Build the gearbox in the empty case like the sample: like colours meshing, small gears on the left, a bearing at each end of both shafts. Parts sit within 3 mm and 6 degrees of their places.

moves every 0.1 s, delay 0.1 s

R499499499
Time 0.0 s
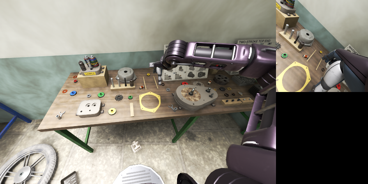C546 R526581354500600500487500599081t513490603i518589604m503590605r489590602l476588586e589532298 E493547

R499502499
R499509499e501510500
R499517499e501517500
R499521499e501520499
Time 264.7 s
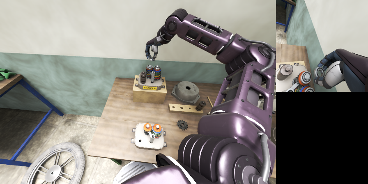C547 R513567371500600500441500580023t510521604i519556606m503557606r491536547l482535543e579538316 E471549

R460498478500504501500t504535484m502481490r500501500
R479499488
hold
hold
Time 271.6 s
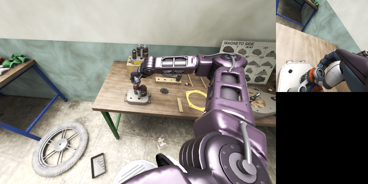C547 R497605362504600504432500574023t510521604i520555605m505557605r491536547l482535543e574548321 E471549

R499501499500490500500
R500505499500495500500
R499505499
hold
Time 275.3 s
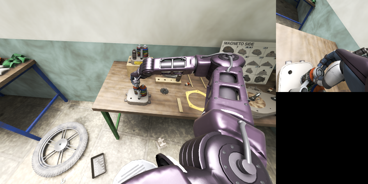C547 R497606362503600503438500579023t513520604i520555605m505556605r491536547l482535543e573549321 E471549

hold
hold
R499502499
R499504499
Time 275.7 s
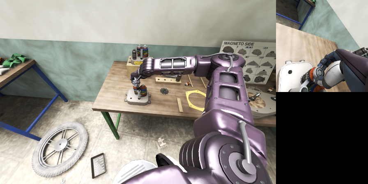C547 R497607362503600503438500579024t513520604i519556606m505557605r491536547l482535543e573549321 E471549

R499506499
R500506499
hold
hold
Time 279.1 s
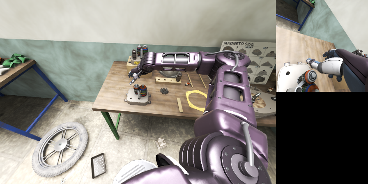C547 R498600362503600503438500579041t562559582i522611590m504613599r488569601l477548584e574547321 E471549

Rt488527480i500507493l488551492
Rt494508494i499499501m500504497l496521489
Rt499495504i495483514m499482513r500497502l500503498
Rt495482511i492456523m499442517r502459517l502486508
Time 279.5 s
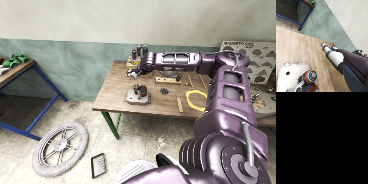C547 R498600362503600503438500579023t551584565i521613589m504624591r485619584l466598577e574547321 E471549

Rt484471510i494432517m500416490r505423502l509451506
Rt474463502i497441507m502430465r506424470l514437483
Rt475470495i500464499m500464462r504453459l512451469
Rt483478496i500489498m500491477l508480470
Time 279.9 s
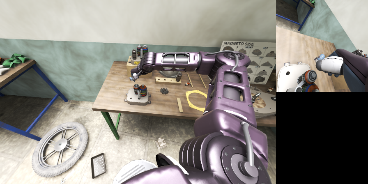C547 R498600362503600503438500579000t528549572i514546606m504538572r491535569l478535567e574547321 E471549

Rt492491496l504497486
Rt497497498i500497499m501500496r500499494l502500495
Rt506500498m501500498
Rr500500497l500500499
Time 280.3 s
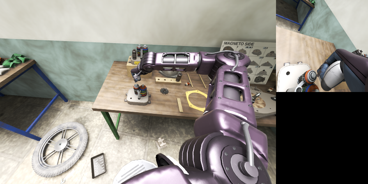C547 R498600362503600503438500579000t521538570i514541605m505537563r492533557l482532553e574547321 E471549

Rt506500499
Rt506500498
Rt506500498
Rt506500498
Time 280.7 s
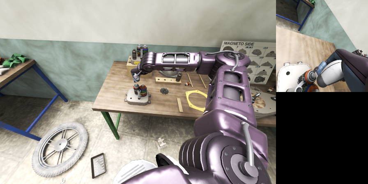C547 R498600362503600503438500579000t530538568i514540605m505537563r492533556l481532553e574547321 E471549

Rt506501498
Rt506501498
Rt506501497
Rt505501497
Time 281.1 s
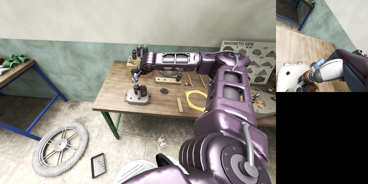C547 R498600362503600503438500579000t537539565i514540605m505537563r492533556l481532553e574547321 E471549

Rt505501497
Rt505501496
Rt505501496
Rt505502496
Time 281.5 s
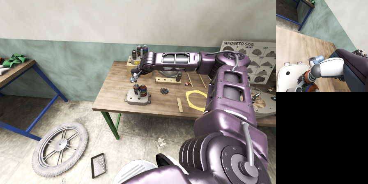C547 R498600362503600503438500579000t543540561i514540605m505537563r492533556l481532553e574547321 E471549

Rt504502496 B501499505
Rt504502496 B504496513
Rt504502495 B507494522
Rt503502495 B509491531
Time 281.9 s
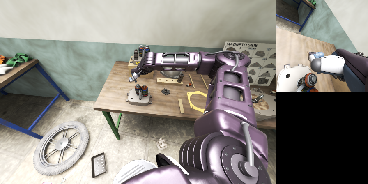C547 R498599362503600503438500579000t548542556i514540605m505537563r492533556l481532553e574547321 E471549

Rt503502495 B512489540
Rt503502495 B514487548
Rt503503495 B517486555
Rt502503495 B519484562
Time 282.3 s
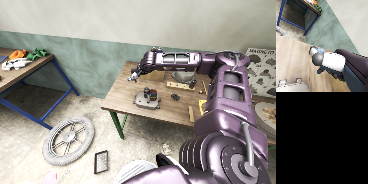C547 R498600362503600503438500579000t552545550i514540605m505537563r492533556l481532553e574547321 E471549

Rt501503495 B520482567
Rt501502495 B521481571
B523481576
B524480578
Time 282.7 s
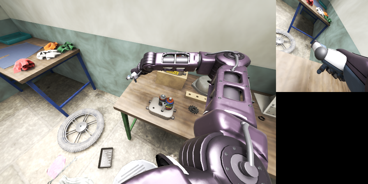C547 R497600362503600503438500579000t554548544i514541605m505537563r492533556l481532553e574547321 E471549

B525480579
B525479581
B524480580
B524480579
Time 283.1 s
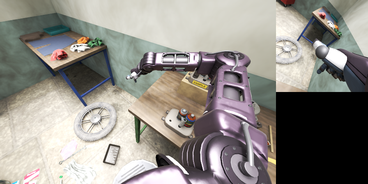C547 R497600362503600503438500579000t554548543i514541605m505537563r492533556l481532553e574547320 E471549

B523481575
B522481571
B521482568
B518484562
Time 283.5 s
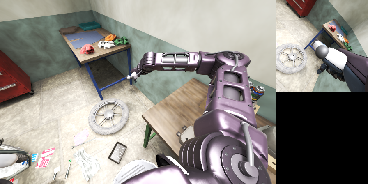C547 R497600362503600503438500579000t554548543i514541605m505537563r492533556l481532553e574547320 E471549

B516486556
B514487548
B512489541
B510491532
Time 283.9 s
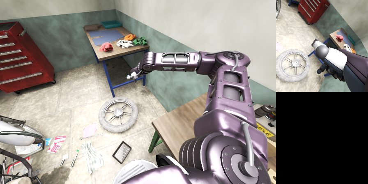C547 R498600362503600503438500579000t554548543i514541605m505537563r492533556l481532553e574547320 E472549

B507494524
B504496514
R500499498
hold
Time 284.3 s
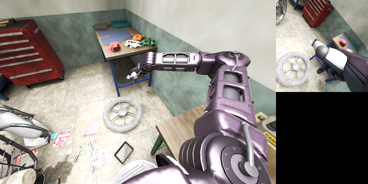C547 R498600362504600503438500579000t554548543i514541605m505537563r492533556l481532553e574547320 E472549

hold
hold
hold
R516499506501508499500
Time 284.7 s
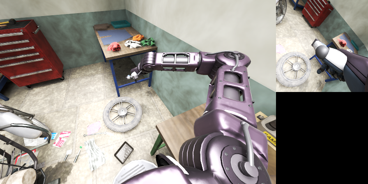C547 R498600362503600503438500579000t554548543i514541605m505537563r492533556l481532553e574547320 E471549

R532499512501515499500
R541498516501519499500
R542498516501519499500
R541498516502520498500
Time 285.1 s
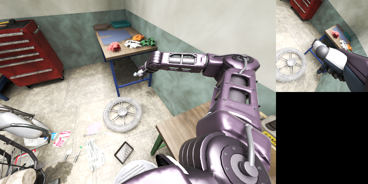C547 R512599368505600503458499591000t554548543i514541605m505537563r492533556l481532553e581548316 E471549

R540499516502519498500
R540499517501519498500
R541499517501519498500
R541498516502520498500
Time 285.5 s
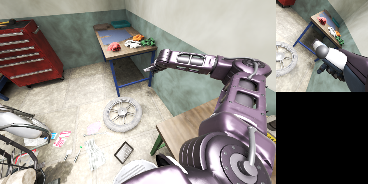C547 R529599375508600503484499599000t554548543i514541605m505537563r492533556l481532553e585549312 E471549

R541498516502520499500
R540499515502519499500e505499494
R541500514501518498500e503498496
R543501513500516497500
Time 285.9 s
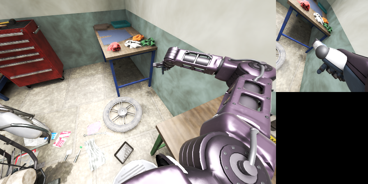C547 R546599382511599502511497599000t554548543i514541605m505537563r492533556l481532553e588549310 E471549

R546502512499514497500
R547503509499511496500
R548504507499510495500
R549505506498509495500
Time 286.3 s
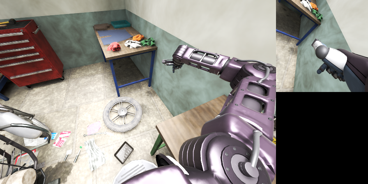C547 R566600386515599498528497596000t554548543i514541605m505537563r492533556l481532553e590550307 E471549

R549505506498509496500
R549506505498509496500
R549506502497509495500
R548507498497508495500
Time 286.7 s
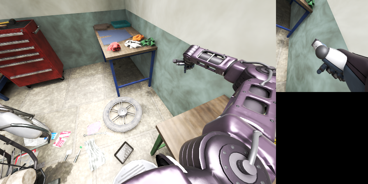C547 R587603388520598492540499592000t554548543i514541605m505537563r492533556l481532553e591551306 E471549

R547509493497507495500
R545511487496506494500
R544511482495505493500
R543512478495505493500
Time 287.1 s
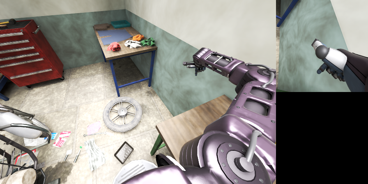C547 R606607383527595484548501588000t554548543i514541605m505537563r492533556l481532553e594552303 E471549

R541513476495505493500
R539513474494507493500
R538513472493508494500
R536514469493510494500
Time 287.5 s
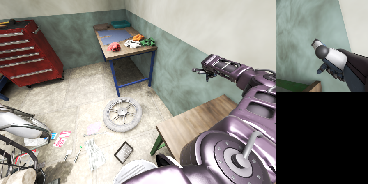C547 R623613372533590473556504583000t554548543i514541605m505537563r492533556l481532553e597553299 E471549

R534514467493512495500
R533514466492513495500
R532513466492512495500
R533513465493511496500
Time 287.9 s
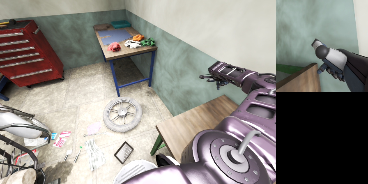C547 R637619359534584458569508572000t554548543i514541605m505537563r492533556l481532553e598554297 E471549

R533512464494510496500
R531510463494511496500
R528508463493512496500
R523506462493514496500
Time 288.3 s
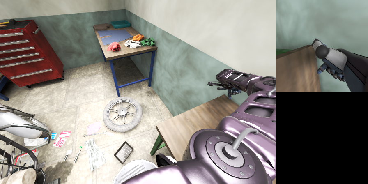C547 R650623344530578446580510559000t554548543i514541605m505537563r492533556l481532553e599555295 E471549

R517503464494515495500
R509500477496511496500
R503499490
hold
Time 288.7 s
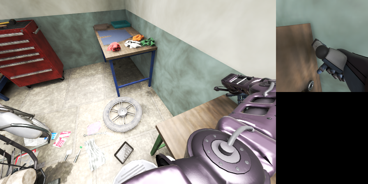C547 R655624333525574437588509546000t554548543i514541605m505537563r492533556l481532553e599556295 E471549

R498499500
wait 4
R498499500
hold
R498499499
hold
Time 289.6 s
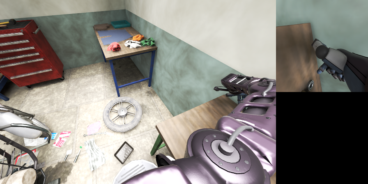C547 R655624334525574437588509546000t554548543i514541605m505537563r492533556l481532553e599556295 E471549

hold
R505504489
R511510479
R515512473
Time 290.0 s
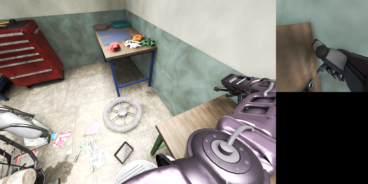C547 R656625331525573437588509546000t554548543i514541605m505537563r492533556l481532553e600555293 E471549

R514511473
R511508474500499501500
R507506475
R504504476
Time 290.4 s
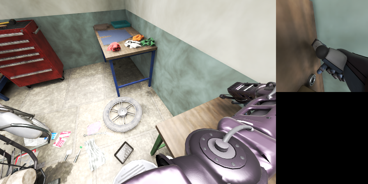C547 R662630320525574437588510547000t554548543i514541605m505537563r492533556l481532553e603553289 E471549

R503503478
R501507487
R500510495
R498507500
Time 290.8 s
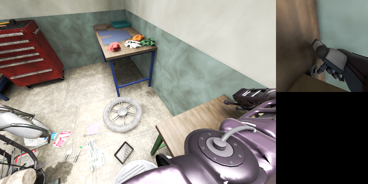C547 R663633314525574437588510547000t554548543i514541605m505537563r492533556l481532553e603553287 E471549

R498502501
R496499507
R495499513
R495499517
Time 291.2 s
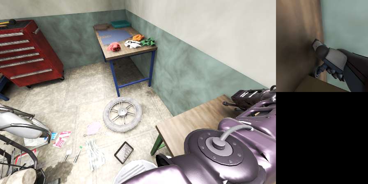C547 R663634315525574437588510547000t554548543i514541605m505537563r492533556l481532553e602554290 E471549

R495499518
R494499517
R492499516
R490499515
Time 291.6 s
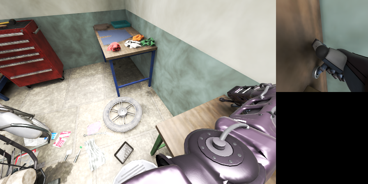C547 R661634322525574437588510547000t554548543i514541605m505537563r492533556l481532553e599557294 E471549

R490499515
R490499515
R490499514
R489499515
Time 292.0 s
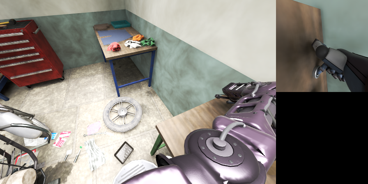C547 R658634329525574437588510547000t554548543i514541605m505537563r492533556l481532553e597559298 E471549

R490499513
R493499509
R496497503
R498488500
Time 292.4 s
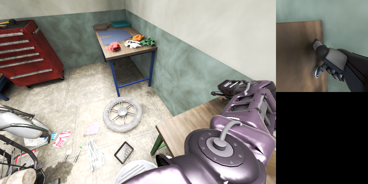C547 R655634333525574437588510547000t554548543i514541605m505537563r492533556l481532553e595560301 E471549

R498477500
R498471501
R498472501
R498482500
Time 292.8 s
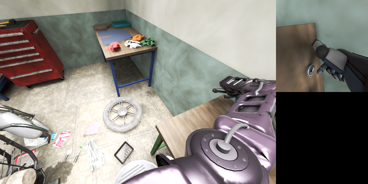C547 R655626334525574438588510547000t554548543i514541605m505537563r492533556l481532553e599556296 E471549

hold
R499499499500500499500
hold
R499499499
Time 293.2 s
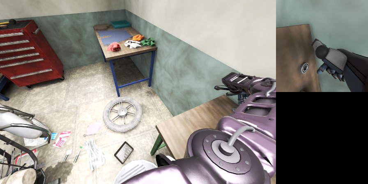C547 R655623334526574438588509547000t554548543i514541605m505537563r492533556l481532553e599555295 E471549

hold
Rt501500502i500504501
Rt509496516i499515503m499500509
Rt509483536i501532503m499510527
Rt494464551i503541501m499535540l501500499
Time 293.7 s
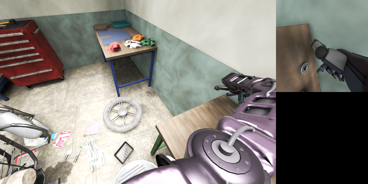C547 R655623334526574438588509547000t559547551i514546606m505536567r492533556l481532553e599555295 E471549

Rt462450547i505536498m501547533l501501498
Rt450457528i503523496m501543516
Rt460473509i503512497
Rm500511499l500500499
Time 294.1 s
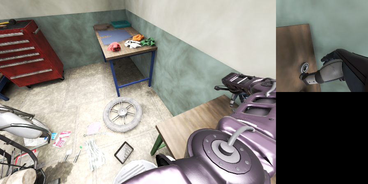C547 R655623334526574438588509547075t526497605i518586605m505583606r492533556l482533551e599555295 E471549

Rt493495499
Rm500502500
R499499499503503501500t498512501i500488501m500487500
R499500498509507503500m500487500
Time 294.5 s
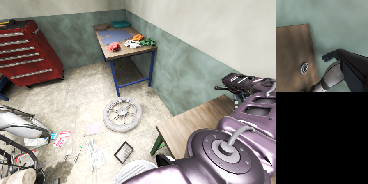C547 R655623334526574438588509547081t513489603i520589604m505589605r492533556l482533550e599555294 E471549

R500500497513510504500t500512501i500488500m500488500
R500500497514510505500t500507500i500490500m500489500
R500500497515510505500t500505500i500495500m500495500
R500500497515511505500i500495500m500495500
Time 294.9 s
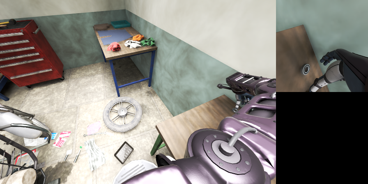C547 R655623334513585449593507536056t513504607i519573605m505573605r492533556l482533550e602553291 E471549

R500500497514511504500t500502498i500497500m500497500
R499500496514511503500t500499500m500496500
R499501496515511501500t501513499i500491499m500491498r500500498l500500499
R499501495515511500500t500506500i500498500m500498500r500500499l501500500
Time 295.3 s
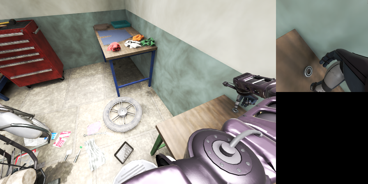C547 R655624333502594467597506523050t513506605i519569605m505568605r492533556l482533550e604552285 E471549

R498501495514511499500t501520497i500491499m500492498r500501498l500500499
R498501495514511499500t500497500i500504500m500505501r500500501l500500501
R498501495515511499500e506500483
R498501495515512499500r500500501
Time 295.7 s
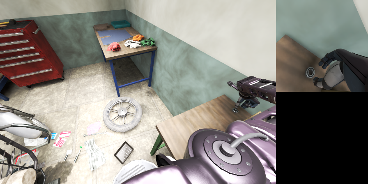C547 R655625332500599487600501508035t513517604i519564605m505565604r492534555l482533550e607550278 E471549

R498500496512509499500
hold
hold
hold
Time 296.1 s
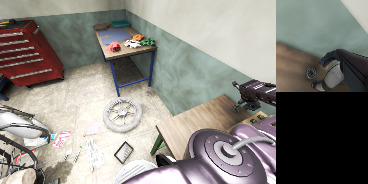C547 R655625331500600500600500498046t513510604i519568605m505569605r492534555l482533550e608549275 E471549

hold
R501511502500501500500
R503522503
R503525504
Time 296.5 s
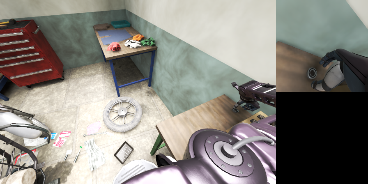C547 R655629332500600500600500497046t513510605i519568605m505569605r492534555l482533550e607551279 E471549

R501520503
R499511501500500499500
hold
hold
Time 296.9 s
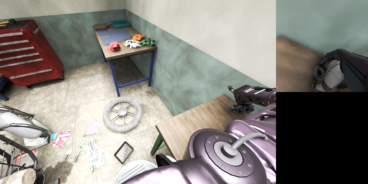C547 R656635333500600500600500497046t513510604i519568605m505569605r492534555l482533550e605553283 E471549

R499500499
Rt499499500
Rt499506500i500495500m500495500
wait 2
Rt500505500i500496500m500495500
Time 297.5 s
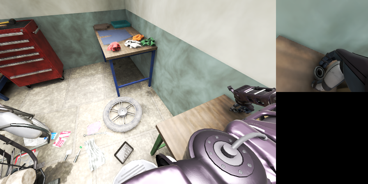C547 R656635333500600500600500497040t513512605i519564605m505565605r492534555l482533550e605553283 E471549

Rt500505500i500496500m500495500
Ri500496500
Rt500505500i500496500m500495500
Rt500505499i500496500m500495500
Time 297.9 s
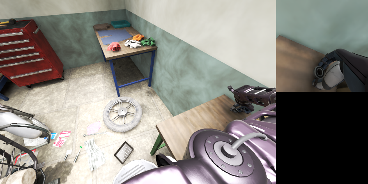C547 R656635333500600500600500497033t513515605i519560605m505560605r492534555l482533550e605553283 E471549

Rt500506499i500496500m500495500
Rt500506500i500496500m500495500
Rt500501500i500498500m500501500
Rt501514497i500495499m500494498r500500499l500500499
